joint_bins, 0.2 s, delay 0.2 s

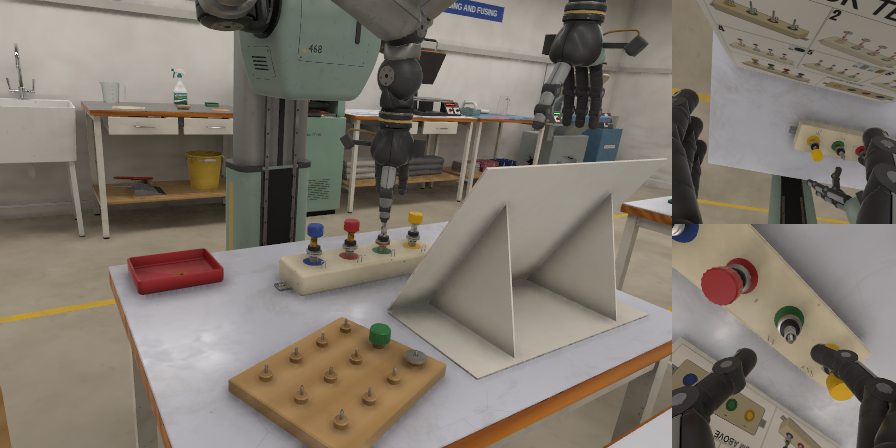R joints 102 23 -113 120 -69 0 56, 413 -83 127, 1 0 -100, -63 78 0, 44, tips 0 -32 145, 23 104 128, 0 30 147, -23 104 128. L joints 123 8 -126 73 -70 40 -119, 620 95 313, 0 0 -100, 0 -100 0, 126, tips 0 76 145, 23 -74 147, 0 -74 147, -23 -74 147. Torso joints 787. Base. Camera 982 -713 357, -71 63 -30, 65 76 7

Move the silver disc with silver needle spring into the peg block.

117 126 127 121 128 120 124 88 128 128 128 128 128 128 128 128 128 128 128 128 128 129 128 129 128 128 128 255 128 128 128 128 128 128 128 128 128 128 128 128 128 128 128 128
